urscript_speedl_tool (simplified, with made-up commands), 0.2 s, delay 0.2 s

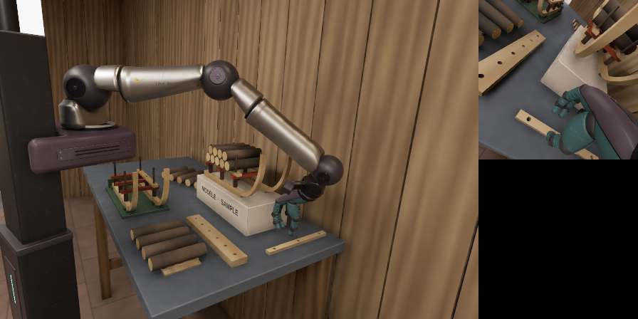R 153 399 782, 0 100 0, -54 0 84, 31, tips 15 24 124, 24 69 125, 6 70 125, -10 40 66, -21 39 59. Base. Camera 465, 1 24 97, 100 -4 0

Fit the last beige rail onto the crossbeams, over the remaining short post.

speedl(in_tool([-0.001, -0.005, 0.094, 0.00, 0.00, 0.00]), a=5)
rq_move(194)
set_thumb([0.003, -0.002, -0.002])
set_index([0.000, 0.006, 0.000])
set_middle([0.000, 0.006, 0.000])
set_ring([0.004, 0.000, 0.003])
set_little([-0.001, 0.000, 0.005])
set_base([0.000, 0.000, 0.00])
